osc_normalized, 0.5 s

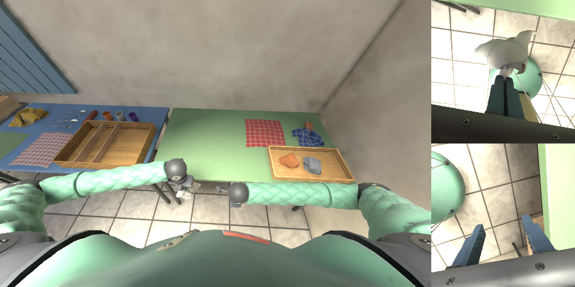R 385 -95 869, 24 -1 -97, 97 -4 24, 56. L 411 163 928, 0 0 -100, -14 -99 0, 2. Base. Head 0 52. Camera 135 1 1667, 61 0 -79, 0 -100 0

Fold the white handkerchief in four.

[0.019, 0.070, -0.078, -0.014, -0.389, 0.002, -0.03, 0.356, -0.034, -0.060, 0.000, 0.000, 0.000, 1.00, 0.000, 0.000, 0.000, 0.000, 0.000]
